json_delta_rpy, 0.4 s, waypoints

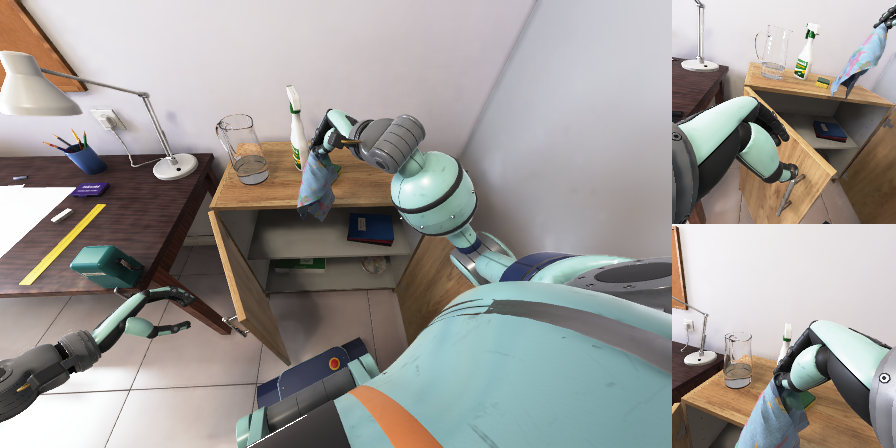R 541 -168 1069, 50 40 -77, 86 -29 41, 0, tips 13 41 125, 21 51 126, 4 53 125, -12 50 121. L 393 200 851, -10 -73 -68, -97 23 -10, 36, tips 14 -22 125, 21 -72 125, 4 -73 125, -13 -73 122. Camera 119 -31 1345, 58 -26 -77, -40 -92 1

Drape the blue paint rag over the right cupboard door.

{"right": {"position": {"x": -11.3, "y": -84.2, "z": -1.7}, "rotation": {"roll": 0.0, "pitch": 0.0, "yaw": -0.2}, "grip": 0.01, "thumb": {"thumb_x": 3.2, "thumb_y": 16.7, "thumb_z": -6.0}, "index": {"index_x": -0.9, "index_y": -11.2, "index_z": -3.8}, "middle": {"middle_x": 0.3, "middle_y": -4.1, "middle_z": -2.2}, "ring": {"ring_x": 0.0, "ring_y": -0.1, "ring_z": -0.1}}, "left": {"position": {"x": -0.2, "y": 0.0, "z": 0.1}, "grip": 0.38, "thumb": {"thumb_x": 0.1, "thumb_y": 0.0, "thumb_z": 0.0}, "index": {"index_x": -0.2, "index_y": 0.0, "index_z": 0.0}, "middle": {"middle_x": 0.0, "middle_y": -0.3, "middle_z": 0.1}, "ring": {"ring_x": 0.1, "ring_y": 0.2, "ring_z": 0.1}}}
